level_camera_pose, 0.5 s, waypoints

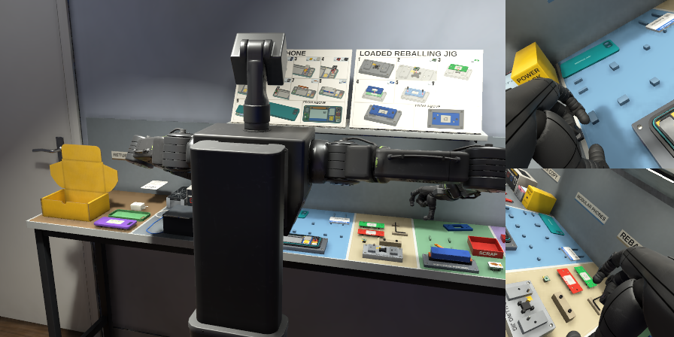R 503 496 1304, -25 94 22, -27 -29 92, 39, tips 13 4 96, 13 75 97, 5 37 62, -8 34 56, -18 33 50. L 12 600 1515, 28 96 -6, -29 2 -96, 15, tips 14 -19 90, 14 -58 92, 5 -37 62, -8 -33 55, -18 -33 50. Base. Camera 667, 0 26 96, 100 0 0
R626624576475594522473471592039t500500500i500500500m500500500r500500500l500500500 L503650629528596494471502404015t500500500i500500500m500500500r500500500l500500500 B500500500

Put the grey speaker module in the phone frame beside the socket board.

R626624576475594522473471592040i500501500r500500499 L493655646522597494472500404013t501498500i500501500 B500499500
